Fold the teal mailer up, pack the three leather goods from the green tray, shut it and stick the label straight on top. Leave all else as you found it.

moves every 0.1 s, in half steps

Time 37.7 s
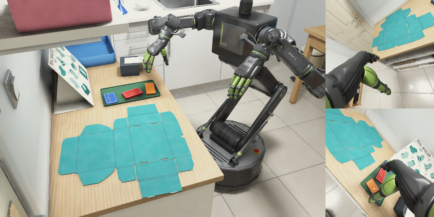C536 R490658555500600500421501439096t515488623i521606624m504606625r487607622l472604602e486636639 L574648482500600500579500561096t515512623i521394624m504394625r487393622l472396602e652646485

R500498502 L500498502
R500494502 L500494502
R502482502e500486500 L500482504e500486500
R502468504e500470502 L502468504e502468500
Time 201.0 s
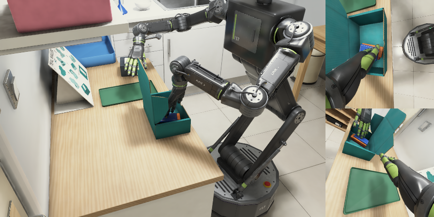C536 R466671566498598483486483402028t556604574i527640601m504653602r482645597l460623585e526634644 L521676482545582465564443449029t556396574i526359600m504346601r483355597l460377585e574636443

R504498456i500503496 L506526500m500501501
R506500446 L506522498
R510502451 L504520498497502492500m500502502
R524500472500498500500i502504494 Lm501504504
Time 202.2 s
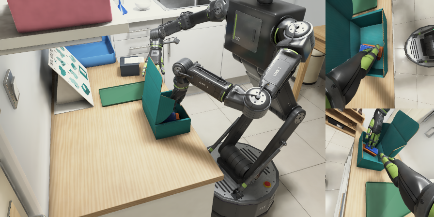C536 R490673554497598483483482403028t556604574i528640601m499653601r482645597l460623585e532633650 L520678482541585467567448447029t556396574i526359600m504345600r483355597l460377585e576638442

R542500451502524500500 Lm502506507
R537498445502530500500i498504495m507500501
R531498442502534502500m508500501 Lm502507508
R525496440500536502500i500499500m507500500
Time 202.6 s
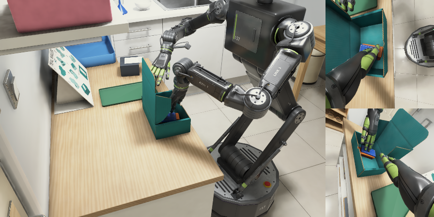C536 R498673543493599484460483410028t556604574i526641600m505653603r482645597l460623585e532641645 L520678482541585467567448447030t556396574i526359600m504345600r483355597l460377585e576638442

R517494437500538502500i500499500m506501499 Lm502508509
R511496437500540500500i500499500
R503496436500542500500i501505494m501501498 Lm503508509
R495498437502540502500m501498502 Lm503509510
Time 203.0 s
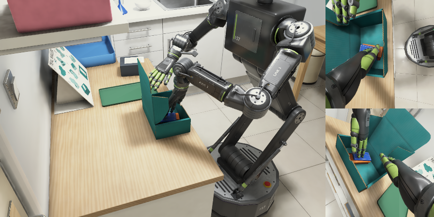C536 R499672532490598486437483424027t556604574i526638603m508653603r482645597l460623585e532657627 L520678482540585467567448447029t556396574i526359600m504345600r483355597l460377585e576638442

R487498441502536502500m500499500
R480500454502526500500m499502498 Lm503509509
R478500470500514500500m499503496
R487500487500506500500i500499500m498504496 Lm503509510
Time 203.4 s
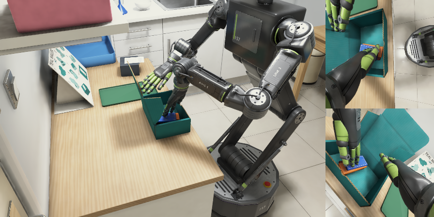C536 R495673522487598489423483438027t556604574i526641601m507651604r482645597l460623585e530664610 L520678482540586468567448447029t556396574i526359600m505345600r483355597l460377585e576638442

R502498500i500503496m498504495 Lm502510511
R523496516500496502500m498504495 Lm502511511
R540496529500492500500m497503495 L510506499m502510510
R549494538502488498500m497502497 L510488499m502511511
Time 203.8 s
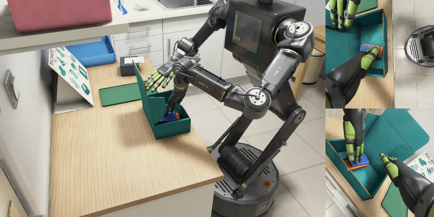C536 R501672526487598488426483436029t556604574i526641600m505655600r482645597l460623585e532664614 L520677482541585467567447447028t556396574i526359600m505347602r483355597l460377585e576637442

R552486548504480496500 L512462499e478470500
R551472560509466493500i500499500 L516434501e475440486
R546452550513464487500i501503496m500501499 L524420498500500500500m499496497e495428465
R534432501520480480500m501499502 L539436483513500515500m498492492
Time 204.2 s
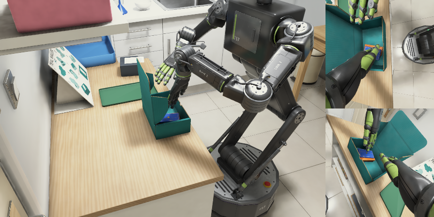C536 R511665537496600494440493420029t556604574i526640602m503656598r482645597l460623585e530657627 L524664482541585467566447447026t556396574i526359600m506352608r483355597l460377585e574627438

R523420458524494478500m501498503 L551456466524500528500m498493492
R517418437526502480500i500503496 L552492448533500537500e632536434
R515420435524506482500i500499500m500498502e413430365 L549526440539500543500
R513422439521506484500i500503496m500499501e412386403 L545542435537502543500
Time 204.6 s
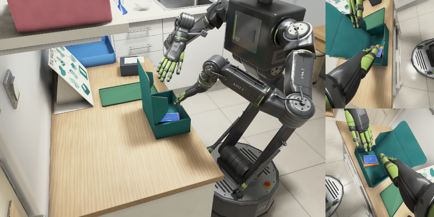C536 R515648524511599512440516422027t556604574i526639602m504653602r482645597l460623585e511648597 L534665471514599490576483438028t556396574i526359600m504347602r483355597l460377585e601632424

R511418437521510486500e421356415 L536536423531508537500
R512412427517514487500e443352411 L524530406524514528500
R511416415493522509500e466362429 L496524395515520515500
R509430408469530534500i500499500e482376452 L470520397505524506500
